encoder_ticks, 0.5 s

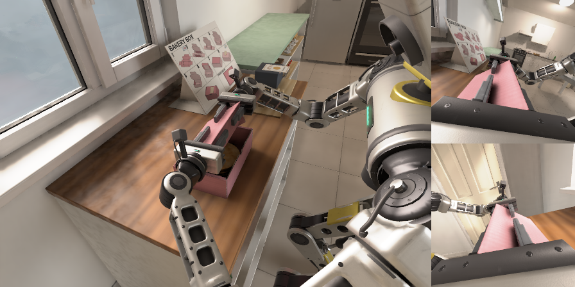R joints 31 26 -21 99 115 -69 121, 440 -33 151, -4 100 0, 100 4 -3, 42. L joints 38 43 -41 104 133 -49 112, 436 38 151, 4 -100 0, -100 -4 3, 42. Torso joints 282. Base. Camera 199 489 525, 37 -69 -63, -90 -43 -5
2402,2340,1806,3170,3360,1261,3430,42,2485,2535,1586,3228,3565,1490,3322,42,282,0,0,2048

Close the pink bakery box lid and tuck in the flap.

2318,2341,1849,3185,3356,1227,3183,40,2375,2538,1650,3244,3547,1452,3081,40,282,0,0,2048
